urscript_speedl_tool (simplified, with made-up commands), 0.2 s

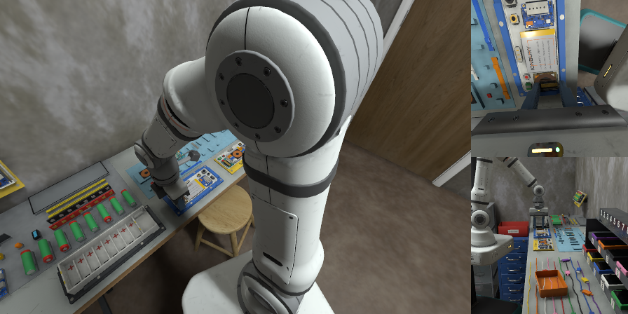R -178 535 316, 0 100 0, 71 0 -71, 36. Camera 557, 0 73 68, 100 0 0

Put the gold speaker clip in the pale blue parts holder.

speedl(in_tool([0.001, 0.001, -0.004, 0.00, 0.00, 0.00]), a=5)
rq_move(189)
